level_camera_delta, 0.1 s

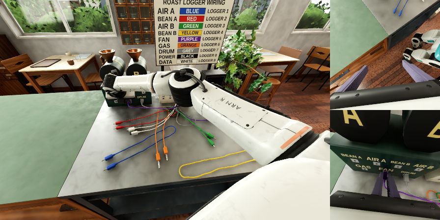R -223 413 572, -7 78 63, 99 0 11, 14. L -468 281 -50, 9 97 24, 93 0 -36, 128. Base. Head -29 40. Camera 1303, 0 64 77, 100 0 0

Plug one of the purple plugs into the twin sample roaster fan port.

R499501509502500501486 L500500501500500500500
